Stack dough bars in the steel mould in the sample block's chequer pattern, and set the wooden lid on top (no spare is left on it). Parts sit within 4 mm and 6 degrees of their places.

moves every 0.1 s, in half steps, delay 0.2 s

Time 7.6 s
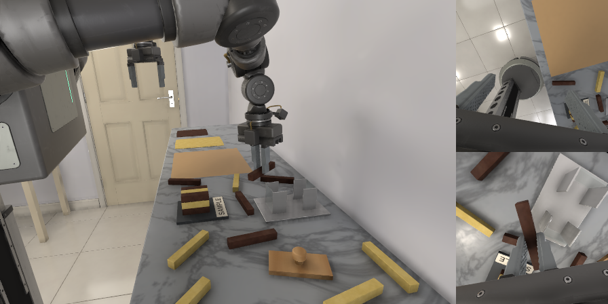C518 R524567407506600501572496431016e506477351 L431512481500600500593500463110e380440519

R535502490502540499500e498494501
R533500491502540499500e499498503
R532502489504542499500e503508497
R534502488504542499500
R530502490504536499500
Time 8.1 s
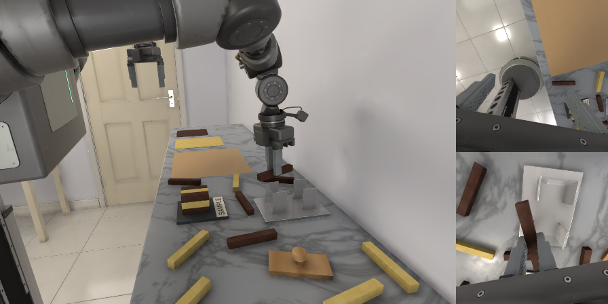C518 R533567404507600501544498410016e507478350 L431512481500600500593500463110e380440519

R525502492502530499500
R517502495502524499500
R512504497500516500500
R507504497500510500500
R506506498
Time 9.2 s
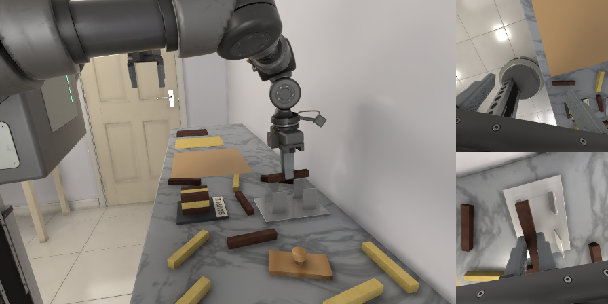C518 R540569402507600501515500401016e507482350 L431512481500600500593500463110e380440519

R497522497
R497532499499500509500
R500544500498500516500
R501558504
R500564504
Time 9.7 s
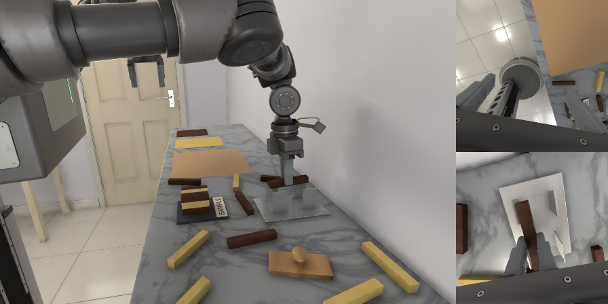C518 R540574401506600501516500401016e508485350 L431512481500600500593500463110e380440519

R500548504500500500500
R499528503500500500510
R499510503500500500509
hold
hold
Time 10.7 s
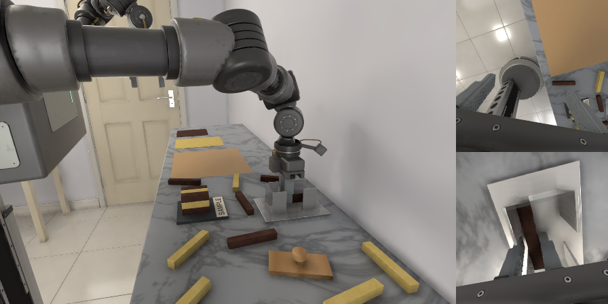C518 R539586403500600500516500401025e506495356 L431512481500600500593500463110e380440519

R489408483500498500500
R471424454500496500500e516422427
R451456421500494500500e523436392
R437482398501492502500e524458376
R436496394501492502500
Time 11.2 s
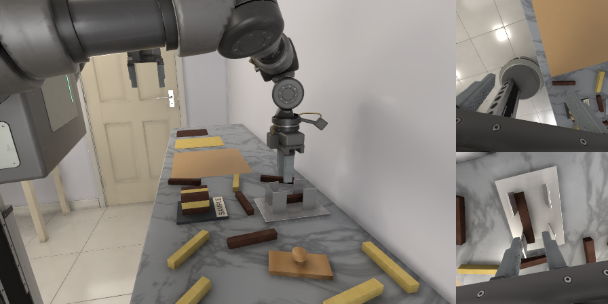C518 R536568397501600500518500402032e508481348 L431512482500600500593500463110e380440519

R434506395501494502500
R436512401501494502500
R443522413499494503500
R454530428498494501500
R468538453498496501500
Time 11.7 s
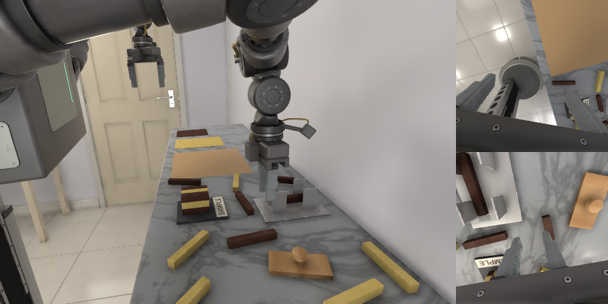C518 R521568372501600501523501403032e512476318 L431512481500600500593500463110e380440519

R483536473
R494528490
R499516496
hold
R498502501
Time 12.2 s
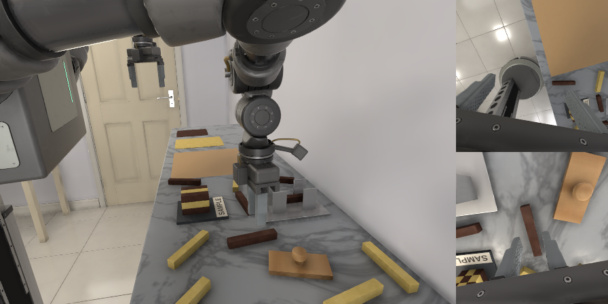C518 R515575363500600500526500403032e512481308 L431512481500600500593500463110e380440519

hold
hold
hold
R488532498500498500494
R480560497
R481566497e506540504
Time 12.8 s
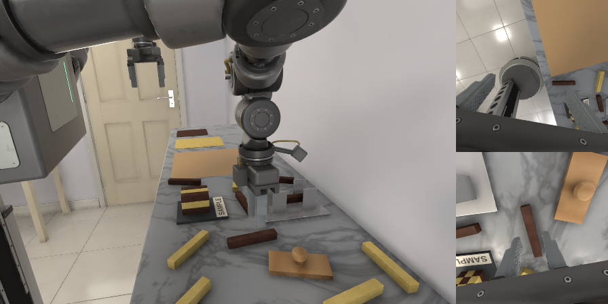C518 R515576364500600500526500403032e512481309 L431512481500600500593500463110e380440519

R493544499
R499522498
hold
R500500500
R500500500500500500494
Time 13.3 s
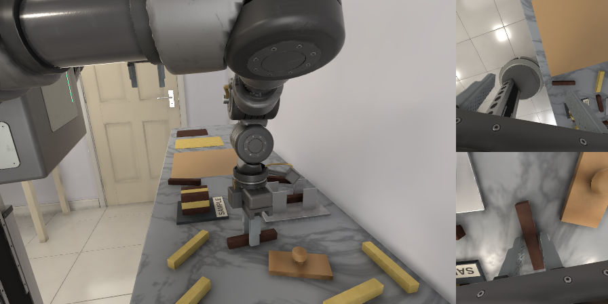C518 R512588363500600500526500404026e513489310 L431512481500600500593500463110e380440519

hold
R500500500500500500494
hold
R500500500500500500494
hold
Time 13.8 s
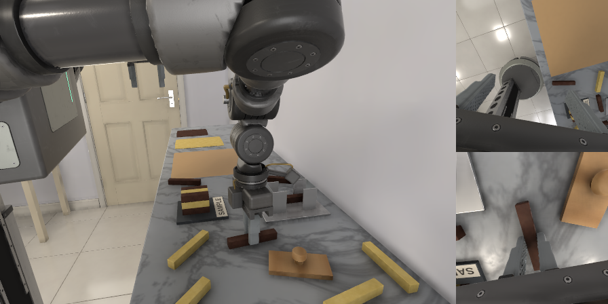C518 R512588363500600500526500404017e513489310 L431512481500600500593500463110e380440519

R499496498
R499478498500500500504
R501454502
R507432508502502499500
R516420517501504497500
R533424534500506496500
R549438553500506496500
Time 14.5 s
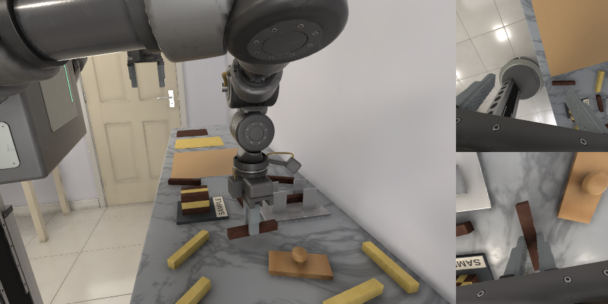C518 R513580364500600500526500403016e513484309 L431512481500600500593500463110e380440519

R564460567500506496500e497472564
R569478576500506496500e497484574
R572492577502508495500e496496581
R570500573502508495500
R564502567502506495500
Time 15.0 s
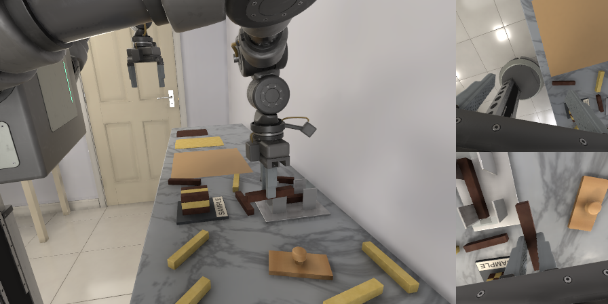C518 R525567376504600500521500402016e512475320 L431512481500600500593500463110e380439519

R555504557500504496500
R541506544500504496500
R529508529
R515508516
R507506506
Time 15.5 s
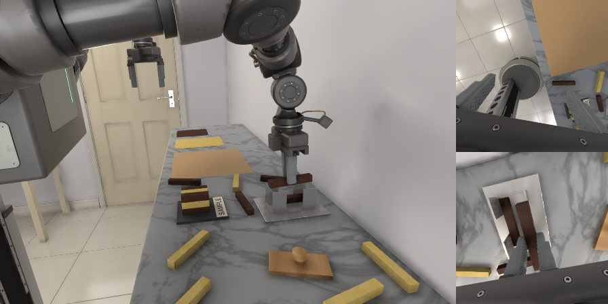C518 R539567392506600501516500401016e510478339 L431512481500600500593500463110e380440519

hold
hold
R500500500
hold
hold
R500508500
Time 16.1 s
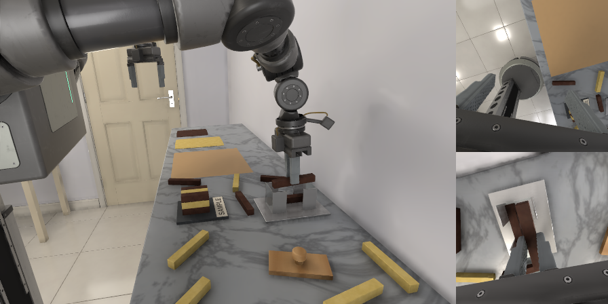C518 R541568394507600501516500401016e509479342 L431512481500600500593500463110e380440519

R501516497
R499520498
R497520499
R497530499499500507500
R499544498497500514500
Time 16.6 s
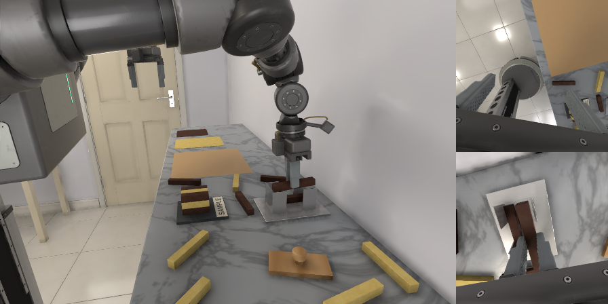C518 R541571394507600501516500401016e510481342 L431512481500600500593500463110e380440519

R501558497499500513500
R502564499
R502550495
R502528495500500500510
R500510496500500500509
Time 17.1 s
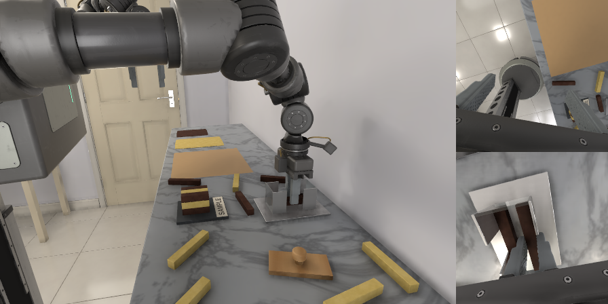C518 R541584394500600500516500401016e510489346 L431512482500600500593500463110e380440519

hold
hold
hold
hold
hold
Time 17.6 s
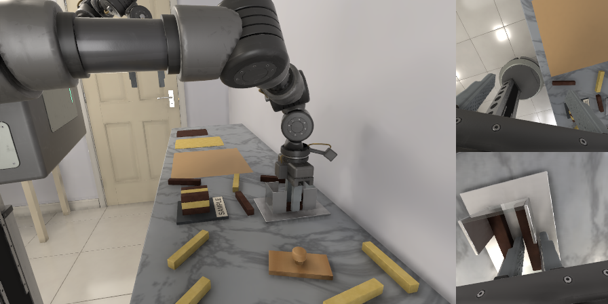C518 R542586393500600500516500401025e510492346 L431512481500600500593500463110e380440519

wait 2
R500476500
R500452496500500500507
R503432480500498500500
R504430457500494500500
R508444430500492500500
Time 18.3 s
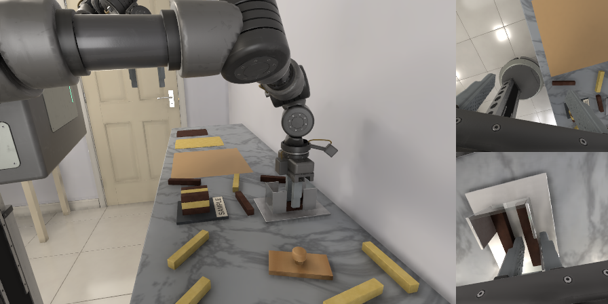C518 R542582393500600500516500401025e510489345 L431512481500600500593500463110e380440519

R514462406500490500500
R516482395500490500500
R515490393500490500500e504476408
R514496391500490500500
R514496391500490500500
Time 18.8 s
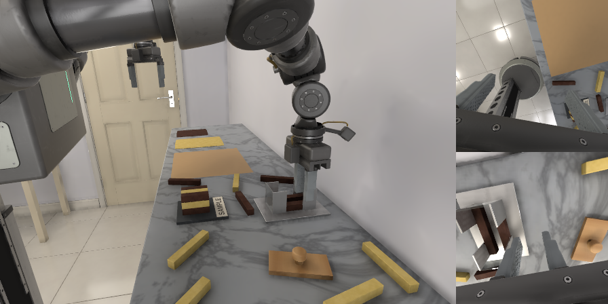C518 R544570375500600500522500403032e512479327 L431512481500600500593500463110e380440519

R514500391498490501500
R516502390498490501500
R515506393500490500500
R516508395500490500500
R514512406500492500500
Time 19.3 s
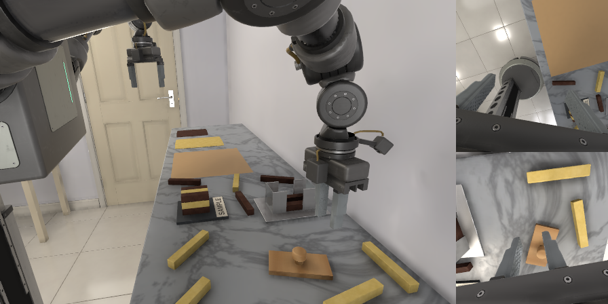C518 R548570348500600500531500405032e511477305 L431512481500600500593500463110e380440519

R511516420500492500500
R506522446500494500500e494524464
R504522466
R502518484
R501512493
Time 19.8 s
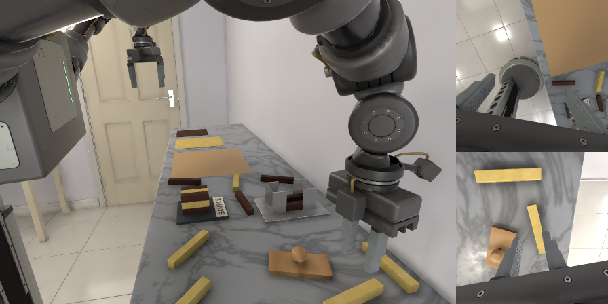C518 R551573327500600501538500407032e508479290 L431512481500600500593500463110e380440519

hold
hold
hold
R489528500500498500494
R480552499
